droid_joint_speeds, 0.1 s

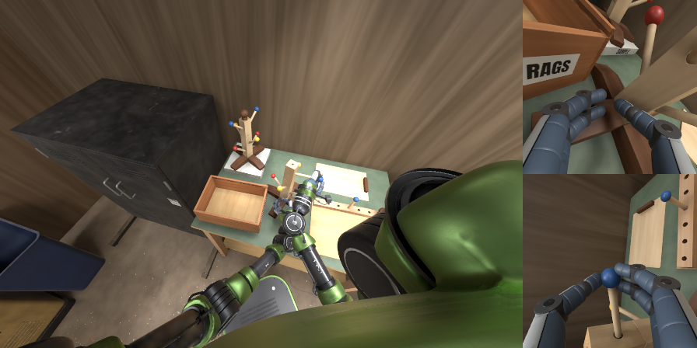R joints -5 -31 132 -102 -52 -112, 394 -395 298, 45 -82 -36, -47 12 -87, 14, tips 0 -16 144, 12 14 146, -12 14 147. L joints -67 16 53 -125 -33 -103, 468 -275 62, 91 -10 -40, 10 -89 45, 10, tips 0 14 145, 12 -13 147, -12 -13 147. Torso joints 665. Camera 98 -26 882, 56 -22 -80, -36 -93 0

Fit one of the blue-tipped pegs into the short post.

[-0.14, 0.08, -0.02, 0.05, -0.11, -0.22, 1.00, 0.000, 0.000, 0.000, 0.000, 0.000, 0.000, 0.000, 0.000, 0.000, 0.00, 0.00, 0.00, 0.00, 0.00, 0.00, 0.89, 0.000, 0.000, 0.000, 0.000, 0.000, 0.000, 0.000, 0.000, 0.000, 0.000]
